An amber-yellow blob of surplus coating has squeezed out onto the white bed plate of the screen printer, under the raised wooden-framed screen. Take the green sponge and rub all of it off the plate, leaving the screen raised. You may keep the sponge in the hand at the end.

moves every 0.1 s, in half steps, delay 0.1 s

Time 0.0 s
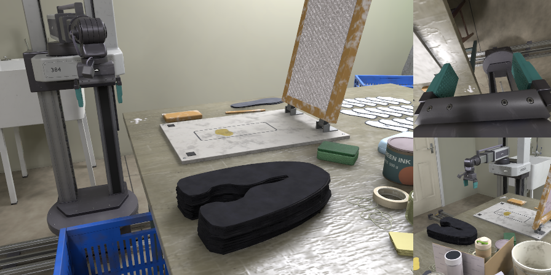C520 R424560489500600500404500472094e412511511

hold
B500502500
B500508500
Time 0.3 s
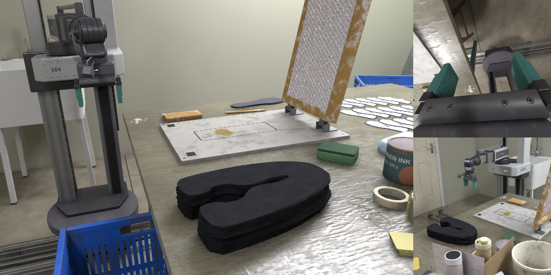C520 R424560489500600500404500472094e413511511

B500517500
B500526500
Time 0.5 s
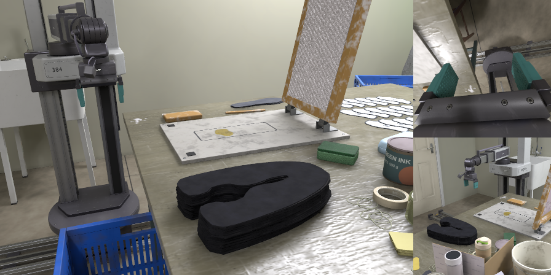C520 R427560490500600500404500472094e416511512

B500533500
B500540500
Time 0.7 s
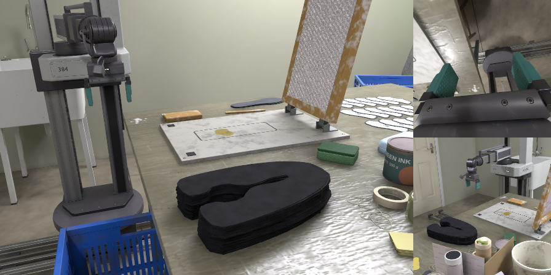C520 R434560492500600500404500472094e422511514

B499547500
B499553500
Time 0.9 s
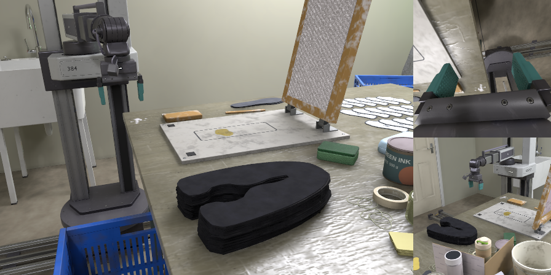C520 R443560495500600500404500472094e432511517

B500559500
B500563500
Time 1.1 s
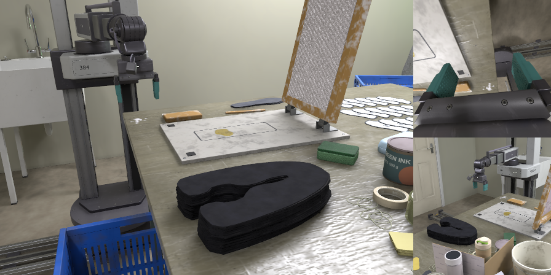C520 R455560499500600500404500472094e444511521

B500566500
B500569500
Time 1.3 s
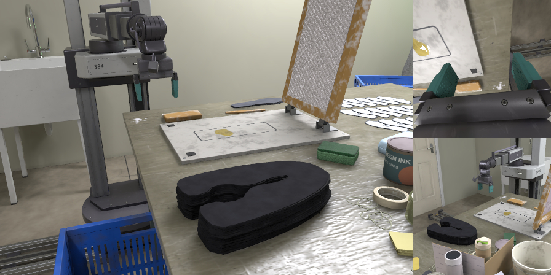C520 R469560503500600500404500471094e458511525

B499571500
B499570500
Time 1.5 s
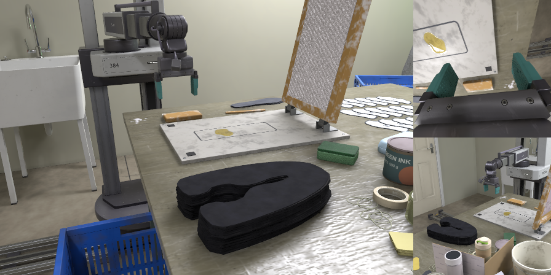C520 R484560507500600500404500471094e472511529

B500570500
B500569500
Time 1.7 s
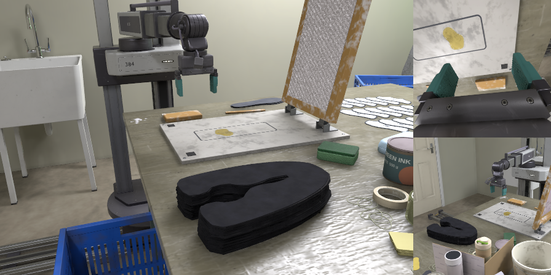C520 R499560512500600500404500472094e487511534

B500567500
B500562500
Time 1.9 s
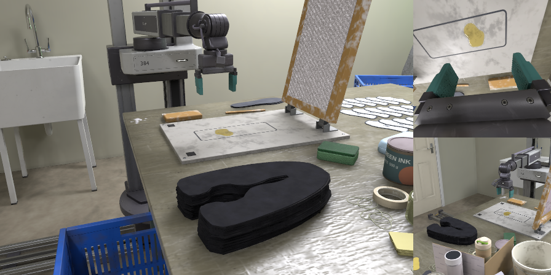C520 R513560516500600500404500471094e501511538

B499558500
B499552500
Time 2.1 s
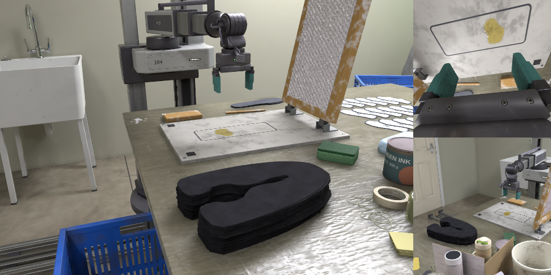C520 R525560520500600500404500472094e513511542

B500547500
B500540500
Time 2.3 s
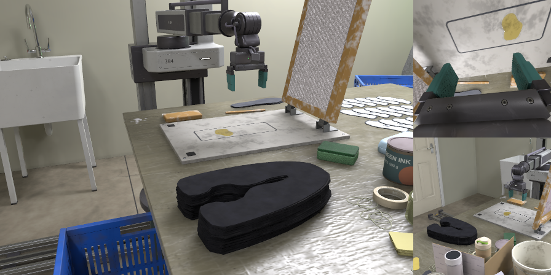C520 R535560523500600500404500471094e524511545

B500533500
B500525500
